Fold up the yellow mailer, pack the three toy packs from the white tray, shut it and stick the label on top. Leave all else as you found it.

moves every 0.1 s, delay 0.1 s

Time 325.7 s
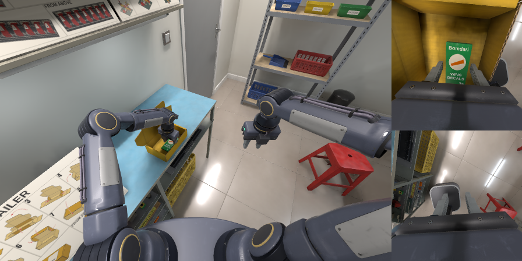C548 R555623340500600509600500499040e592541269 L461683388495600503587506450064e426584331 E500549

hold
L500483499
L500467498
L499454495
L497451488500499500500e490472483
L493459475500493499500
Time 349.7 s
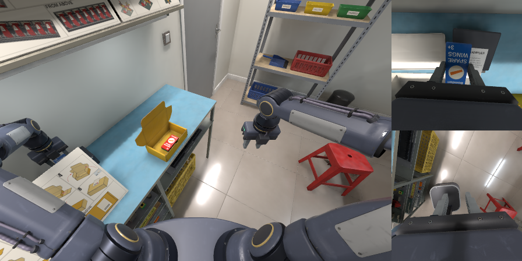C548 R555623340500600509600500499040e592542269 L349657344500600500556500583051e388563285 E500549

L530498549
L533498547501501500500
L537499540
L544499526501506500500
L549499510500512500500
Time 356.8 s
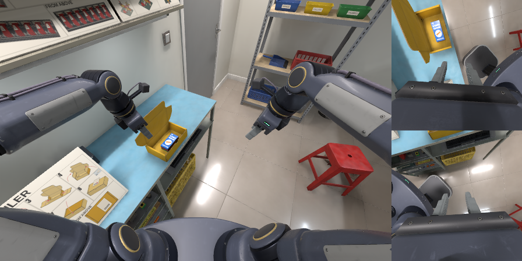C548 R547598337474595517561502579040e571532250 L453605343522596516563499422044e416536261 E500549

L498483486502503498500
L499493493
hold
hold
hold
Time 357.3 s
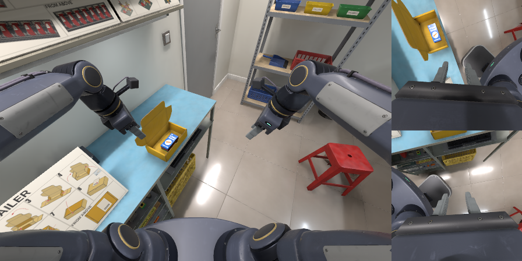C548 R547597337474595517559502581040e570532249 L452597337526595517559499419039e425533250 E500549

hold
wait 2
R500500500
hold
hold
L500499499
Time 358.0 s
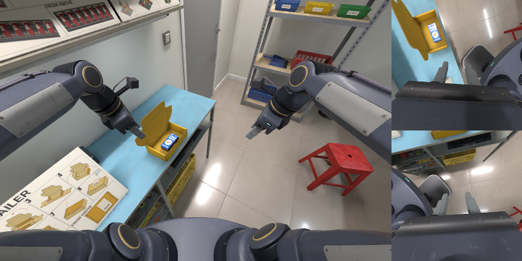C548 R547597337474595517559502581040e571532250 L452597337526595517559499419039e425533250 E500549

hold
B501498502
B503494508
B506488518
B509481528
B512474538
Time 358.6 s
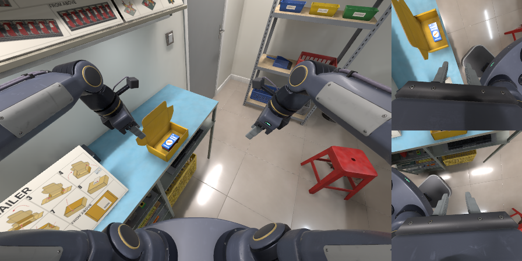C548 R547597337474595517559501581040e570532249 L452597337526595517559499419039e424533251 E500549

B516468547
B519463554
B522458561
B524452570
B527449575
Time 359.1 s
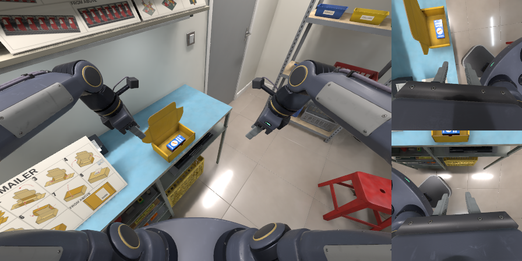C548 R547597337474595517559501581040e569532247 L452597337526595517559499419039e423533251 E500549

B528447578
B530445581
B531443586
B532443587
B531443586
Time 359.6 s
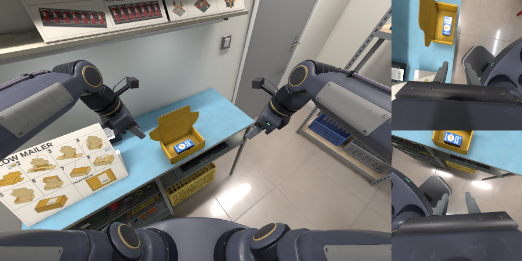C548 R547597337474595517559502581040e568532246 L452597337526595517559499419039e422533251 E500549

B531443585
B530444582
B528447578
B526450573
B524455567
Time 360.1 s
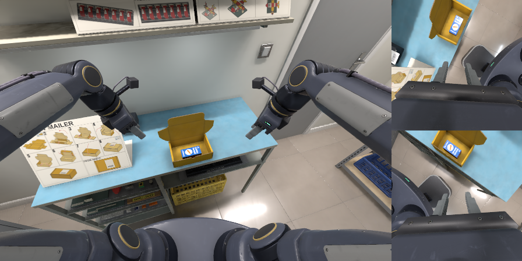C548 R547598337474595517559502581040e568532247 L452597337526595517559499419039e422533251 E500549

B522458563
B518464554
B516468546
B513474538
B509481528
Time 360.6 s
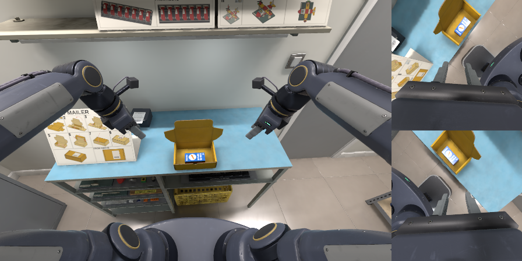C548 R547597337474595517559502581040e569532248 L452597337526595517559499419039e423533251 E500549

B506488518
B503494508
hold
hold
hold
